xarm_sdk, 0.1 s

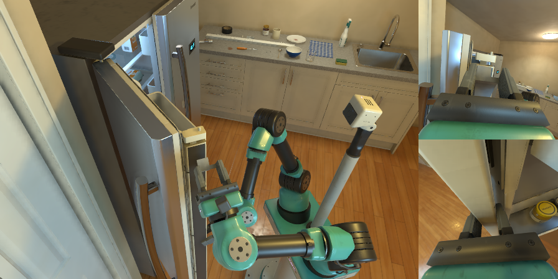R 583 62 1148, 92 10 -37, 10 -99 0, 30. L 588 161 1663, 9 -88 47, -99 -10 0, 44. Camera 702 591 2176, -19 -71 -68, -97 26 0
right.set_servo_cartesian([583.0, 62.5, 1148.3, -179.9, -68.2, 5.8])
right.set_gripper_position(269)
left.set_servo_cartesian([588.1, 160.7, 1663.2, 0.4, -61.8, 95.5])
left.set_gripper_position(397)

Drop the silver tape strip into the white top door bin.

right.set_servo_cartesian([583.6, 62.1, 1148.3, -179.8, -68.3, 5.4])
right.set_gripper_position(2)
left.set_servo_cartesian([586.5, 164.7, 1667.3, 0.4, -61.8, 96.0])
left.set_gripper_position(343)
